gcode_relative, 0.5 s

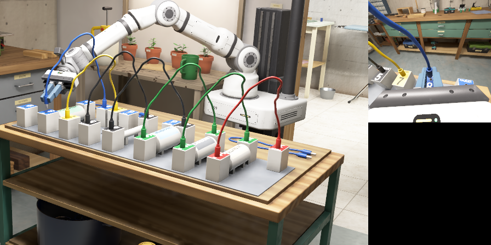R 880 -187 989, 82 37 -44, 41 -91 0, 13. Base. Camera 1876 1263 1424, -73 -63 -28, -66 75 6

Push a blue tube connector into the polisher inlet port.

G91 G1 X2.9 Y2.2 Z-12.3 A0.4 B-2.0 C0.0 S0.0
